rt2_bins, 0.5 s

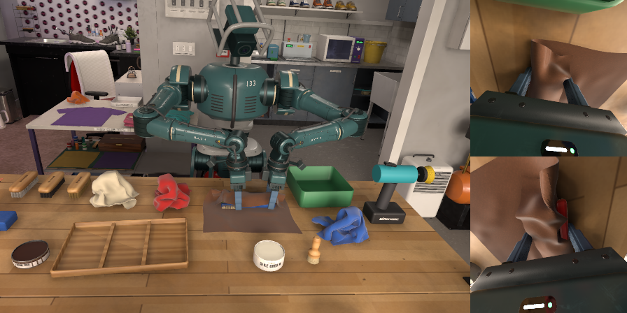R 441 18 17, 1 8 -100, -100 0 -1, 70. L 433 126 15, 0 -9 -100, 100 -1 0, 62. Base. Camera 1350 -55 604, -90 5 -43, 3 100 6

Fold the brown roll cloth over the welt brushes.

0 125 128 128 128 128 128 58 126 128 128 129 129 128 103 128 128 128
